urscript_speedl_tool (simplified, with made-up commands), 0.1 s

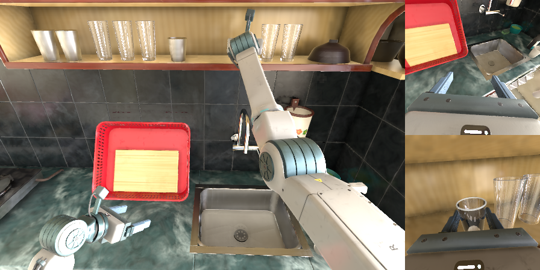R 160 84 839, 20 7 98, 98 0 -20, 57. L -209 526 433, 43 57 70, 85 0 -52, 92. Head 2 29. Camera 960, 0 49 87, 100 0 0

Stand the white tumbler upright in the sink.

right: speedl(in_tool([-0.001, 0.013, -0.007, 0.00, 0.00, 0.00]), a=5)
right: rq_move(128)
left: speedl(in_tool([0.000, 0.000, 0.000, 0.00, 0.00, 0.00]), a=5)
left: rq_move(43)
set_head([0.00, 0.00])
